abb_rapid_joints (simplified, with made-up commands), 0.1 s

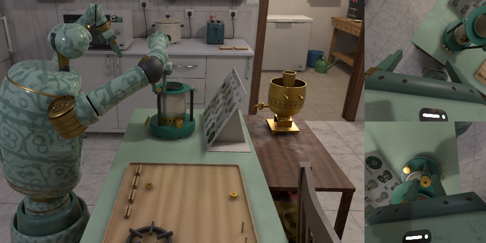R joints 130 -1 -92 69 -108 119 -28, 527 53 232, 0 0 -100, -85 53 0, 34. L joints 163 74 -95 121 162 -135 100, 415 342 346, 42 0 -91, -1 -100 0, 110. Torso joints 178. Base. Camera 75 -1283 705, 36 84 -41, 92 -39 1
T_ROB_R: MoveAbsJ [129.9,-1.2,-91.8,68.7,-107.7,119.0,-27.6], v10, fine, tool0;
T_ROB_R: g_MoveTo 34.2;
T_ROB_L: MoveAbsJ [162.7,73.9,-95.1,121.1,161.5,-135.4,100.0], v10, fine, tool0;
T_ROB_L: g_MoveTo 110.0;
Set_torso [178.4];
Set_base [0.0,0.0,0.0];

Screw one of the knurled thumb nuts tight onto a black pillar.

T_ROB_R: MoveAbsJ [131.0,-1.3,-93.6,68.8,-105.0,117.2,-52.5], v80, fine, tool0;
Set_base [-0.1,-0.2,0.0];
